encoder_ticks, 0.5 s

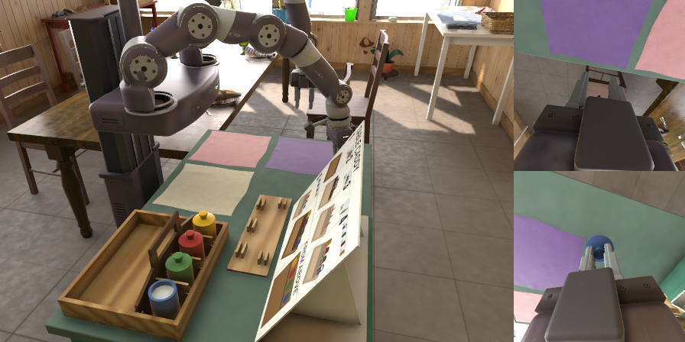R joints -25 59 31 48 -1 35 2, 546 35 936, 12 5 -99, 40 -92 0, 20. L joints 19 32 26 103 1 19 -112, 404 308 1004, 1 0 -100, -100 4 -1, 39. Torso joints 861. Base. Camera 518 -1037 1538, -18 83 -52, 98 20 -2
1766,2715,2396,2598,2041,2445,2066,20,2267,2416,2342,3216,2057,2261,770,39,861,0,0,2048

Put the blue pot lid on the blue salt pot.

1805,2418,2562,2874,2037,2304,2098,14,2266,2417,2342,3215,2056,2261,771,39,861,0,0,2048
